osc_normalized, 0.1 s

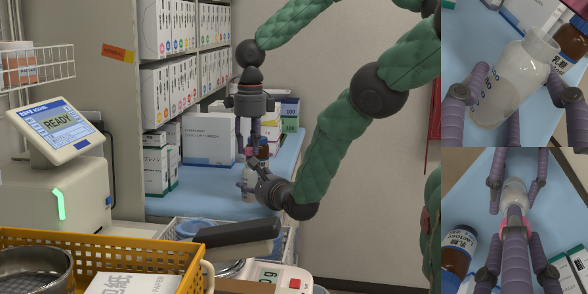R 586 -262 146, 0 0 -100, 17 99 0, 33. L 580 -271 48, 60 -80 -10, -35 -37 86, 61. Camera 368 982 473, 22 -94 -25, -97 -23 -1

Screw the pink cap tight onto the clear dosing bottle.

[-0.003, 0.001, -0.037, 0.000, 0.000, 0.000, 0.54, 0.000, 0.000, 0.000, 0.000, 0.000, 0.000, -0.12]
